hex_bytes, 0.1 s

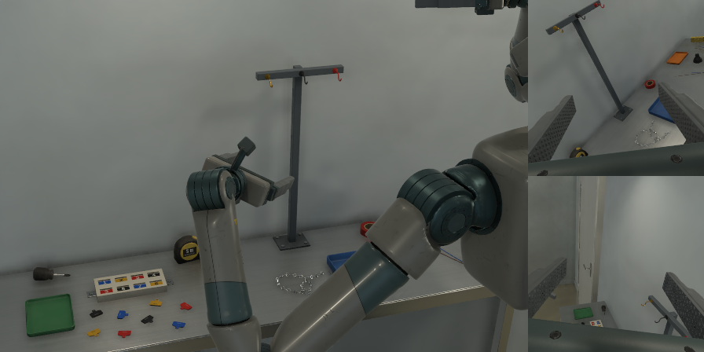R 332 393 1632, -99 7 8, 8 4 100, 128. L 7 704 1411, 35 29 89, 88 24 -42, 110. Camera 1160, 1 45 89, 100 -2 0

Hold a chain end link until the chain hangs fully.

8008008008008008000007468738DC8027968592C0
